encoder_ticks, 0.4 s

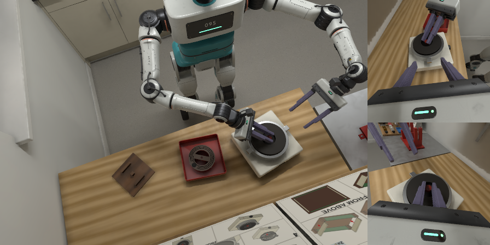R joints 80 16 -84 75 -98 36 -2, 626 124 124, 41 71 -58, 87 -50 0, 21. L joints 79 56 -70 70 -58 76 -64, 586 262 160, 20 -70 -68, -96 -28 0, 80. Torso joints 363. Base. Camera 887 -204 1181, -38 -1 -93, 24 97 -10
2955,2226,1090,2902,928,2452,2024,21,2945,2680,1256,2839,1384,2911,1321,80,363,0,0,2048

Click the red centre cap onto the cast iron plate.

2946,2227,1087,2902,920,2443,2024,0,2945,2680,1256,2840,1385,2911,1321,80,363,0,0,2048
